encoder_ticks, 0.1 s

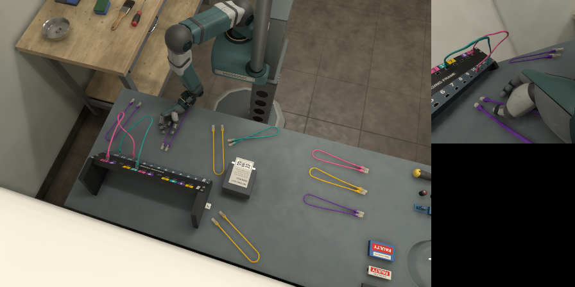R joints -63 64 127 -83 78, 266 478 851, -19 91 -36, 98 20 -2, 12, tips 15 28 124, 16 65 125, 6 43 75. Torso joints 670. Base. Camera -175 935 2090, 16 -35 -93, -95 -30 -5
1334,2771,3489,1106,2933,12,15,28,124,16,65,125,6,43,75,670,0,0,2048

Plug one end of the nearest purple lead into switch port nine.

1329,2747,3491,1124,2932,12,16,28,124,15,66,125,6,43,75,670,0,0,2048
